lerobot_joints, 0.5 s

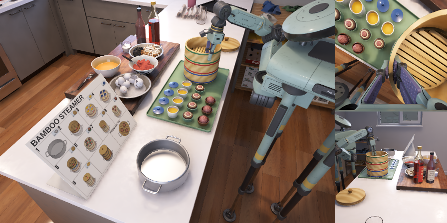R joints 72 116 -50 112 -49 104 4, 565 -2 192, 8 11 -99, 81 -59 0, 9. Torso joints 599. Base. Camera 11 974 809, 48 -55 -68, -75 -66 0
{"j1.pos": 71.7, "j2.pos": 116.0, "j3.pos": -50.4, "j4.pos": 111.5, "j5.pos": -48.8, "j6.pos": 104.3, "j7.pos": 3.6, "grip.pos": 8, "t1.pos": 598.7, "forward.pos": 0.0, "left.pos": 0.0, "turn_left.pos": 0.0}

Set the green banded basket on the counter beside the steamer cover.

{"j1.pos": 71.3, "j2.pos": 117.4, "j3.pos": -48.9, "j4.pos": 108.5, "j5.pos": -47.7, "j6.pos": 106.0, "j7.pos": 3.0, "grip.pos": 0, "t1.pos": 598.7, "forward.pos": 0.0, "left.pos": 0.0, "turn_left.pos": 0.0}
